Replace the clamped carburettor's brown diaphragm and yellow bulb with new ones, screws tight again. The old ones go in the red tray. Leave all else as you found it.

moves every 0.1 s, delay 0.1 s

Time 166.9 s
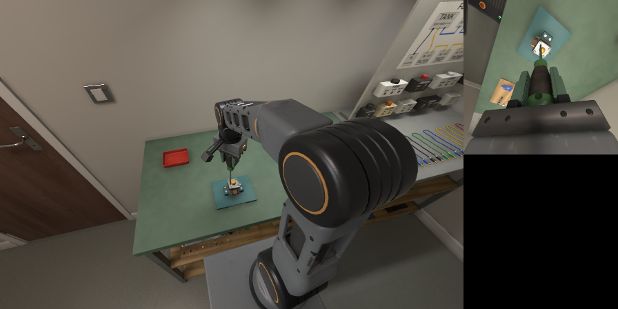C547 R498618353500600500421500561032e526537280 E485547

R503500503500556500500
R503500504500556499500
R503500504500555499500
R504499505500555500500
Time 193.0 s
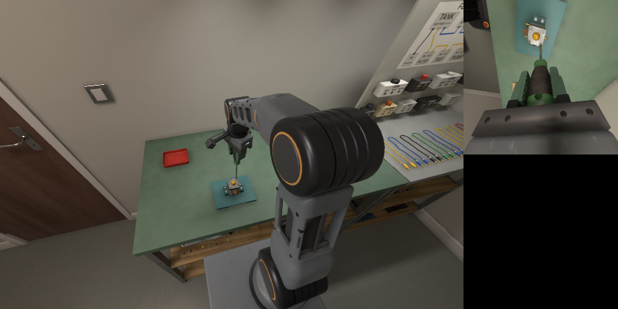C547 R504621363500600500446500584032e525539288 E485547

R500500500500559500500
R500500499500559500500
R500500499500559500500
R499499499500559500500
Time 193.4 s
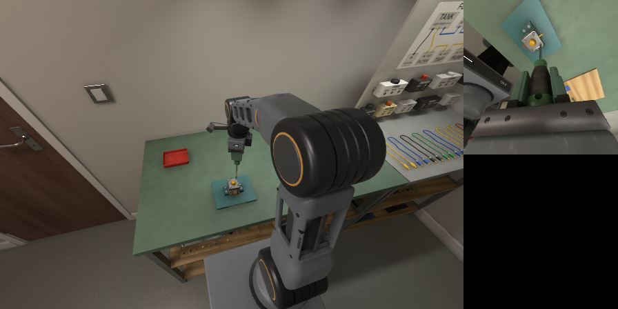C547 R504622363500600500529500596032e525539288 E485547

R499499500500560500500
R499500500500560499500
R500500499500559500500
R499500500500559500500
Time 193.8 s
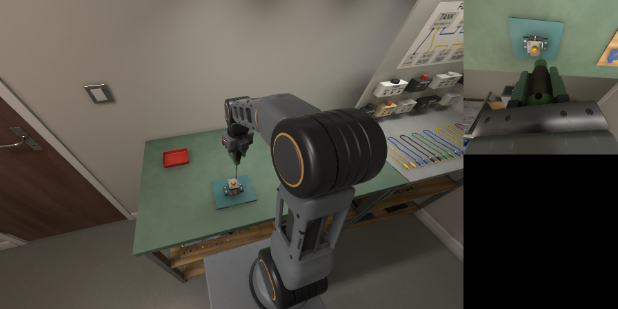C547 R504621363500600500593500538032e525539288 E485547

R499499500500560500500
R499500500500559500500
R499500500500559500500
R500500501500560500500
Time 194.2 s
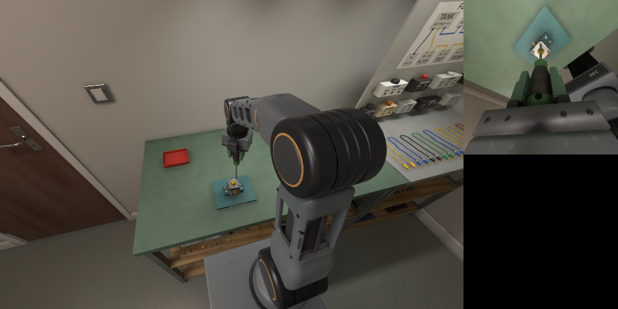C547 R504621363500600500588500452032e525539288 E485547

R500500501500560499500
R500500501500559499500
R499499501500559500500
R500499501501559500500
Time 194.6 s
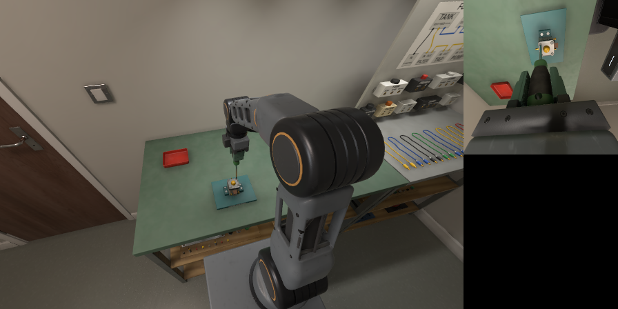C547 R504621363500600500518500402032e525539288 E485547

R501500501500560500500
R501500500500560500500
R500500500500555499500
R500502500500534499500
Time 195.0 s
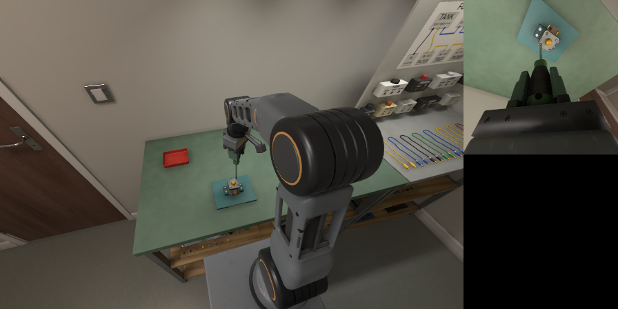C547 R504621363500600500435500424032e525539288 E485547

R500505500500513500500
hold
R500503500
R500503500
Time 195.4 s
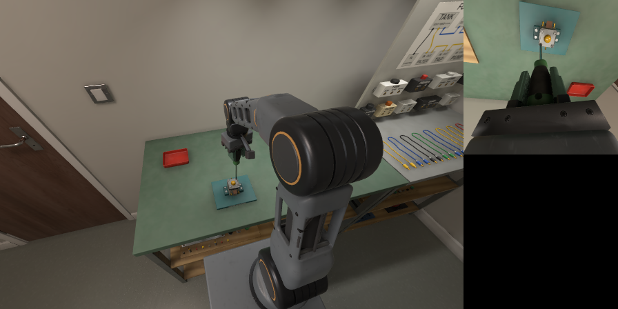C547 R504622364500600501415500448032e525539289 E485547

hold
R500503499500495500500
R500503499500475500500
R499503499499453500500
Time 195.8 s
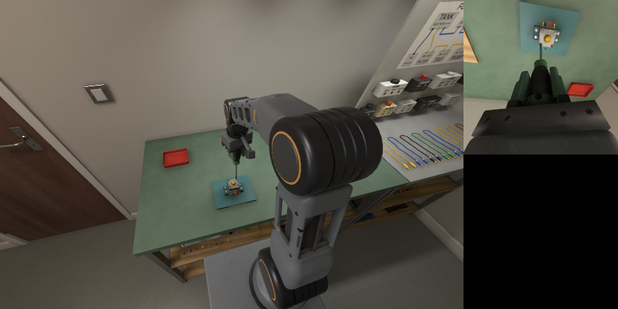C547 R504622364500600501416500446032e525539289 E485547

R499503499499442500500
R500503499499439500500
R500503499499439500500
R501503499499440500500
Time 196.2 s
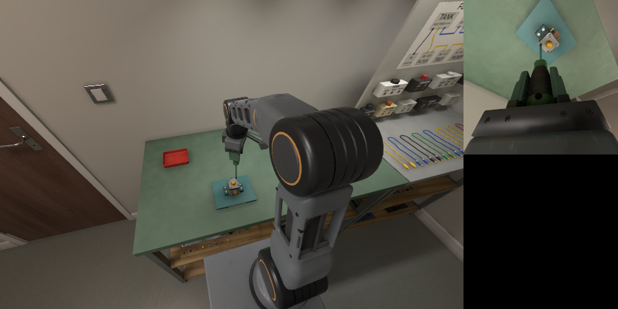C547 R503622363500600501478501402032e525539289 E485547

R501503499499440500500
R501503499500439500500
R501503499500439500500
R501503500499439500500
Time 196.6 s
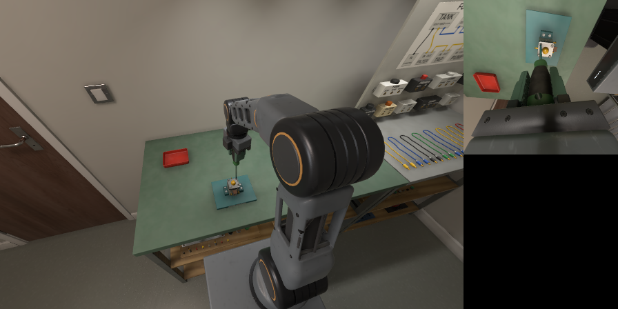C547 R504622363500600501562501421032e525539288 E485547

R501503500499440500500
R501503500500440500500
R501503500500439500500
R501503500500439500500
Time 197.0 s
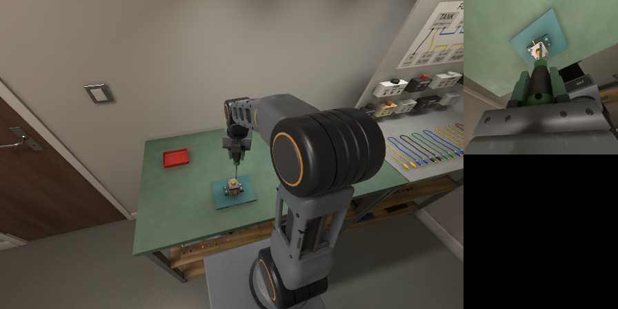C547 R504622363500600500600500498032e525539288 E485547

R501503501500440500500
R501503501500440500500
R500503501500439500500
R500503501500439500500
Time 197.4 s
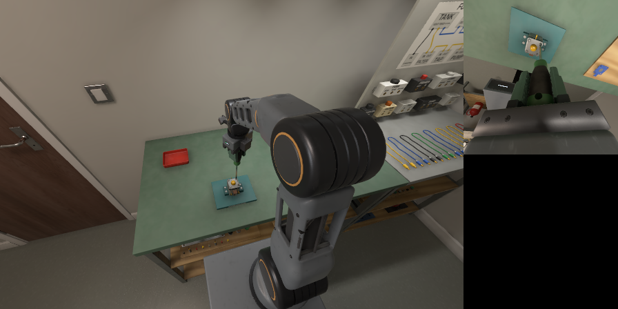C547 R504622363500600500565500576032e525539288 E485547

R500503501500439500500
R500503501500439500500
R500503501500440500500
R500503501500444500500
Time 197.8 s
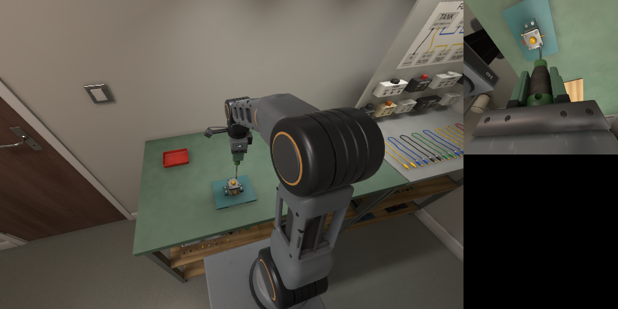C547 R504622363500600500481500598032e525539289 E485547

R500500500500464500500
R500498500500490500500
R500497500500521500500
R500498499500546500500
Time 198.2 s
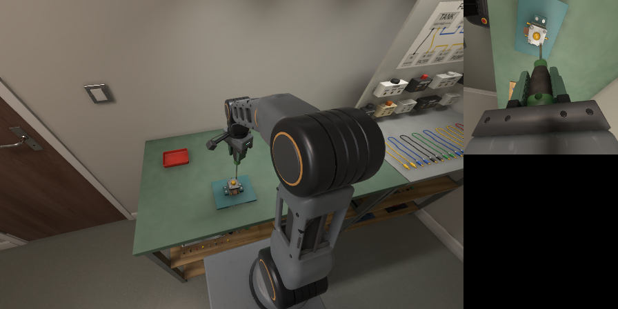C547 R504622363500600500435500576032e525539288 E485547

R500499499500557500500
R500500499500559500500
R500500499500560500500
R500500499500560500500
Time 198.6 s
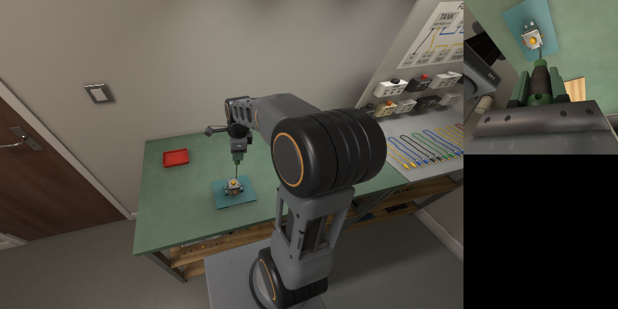C547 R504621363500600500507500600032e525539288 E485547

R500499500500559500500
R499500500500559500500
R499500499500559500500
R499500499500559500500
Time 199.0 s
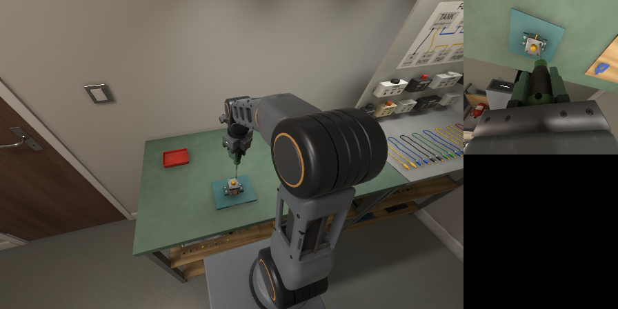C547 R504621363500600500582500558032e525539288 E485547

R499499500500560500500
R499500501500560500500
R499500500500559500500
R500500500500559500500
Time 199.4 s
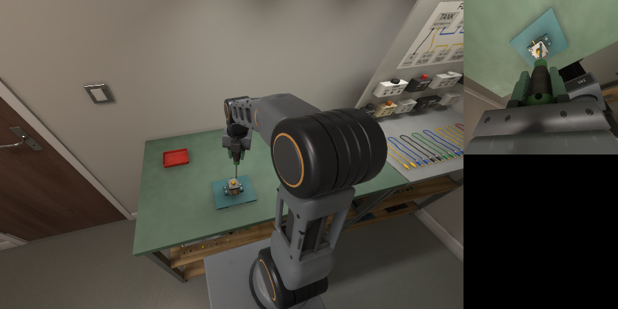C547 R504621363500600500596500473032e525539288 E485547

R500500500500560500500
R500500501500560500500
R499499501500559500500
R500499501500559500500
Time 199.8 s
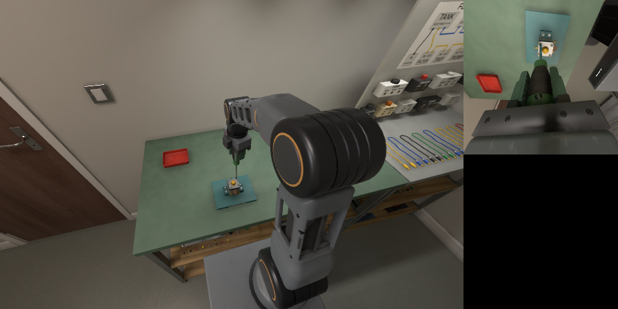C547 R504621363500600500539500408032e525539288 E485547

R500500501500559499500
R500500501500559499500
R500500501500560500500
R501500501500556500500
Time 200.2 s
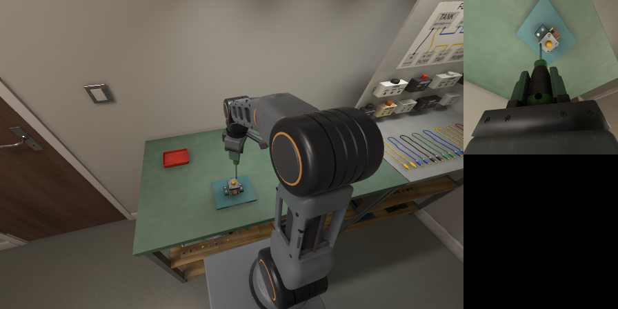C547 R504621363500600500454500411032e525539288 E485547

R501502500500535500500
R500505500
R500504499500502500500
hold
